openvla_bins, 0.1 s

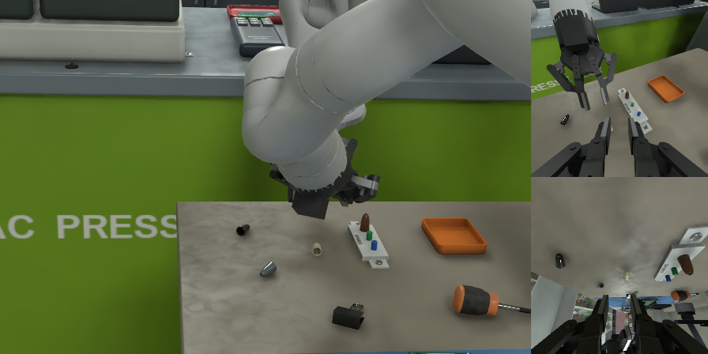R 59 16 1208, -5 90 -44, 100 5 0, 30. L 84 18 1103, 22 27 94, 94 18 -28, 24. Camera 525, 5 -93 -36

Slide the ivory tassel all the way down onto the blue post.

131 133 126 128 128 128 89 119 127 115 128 128 128 73
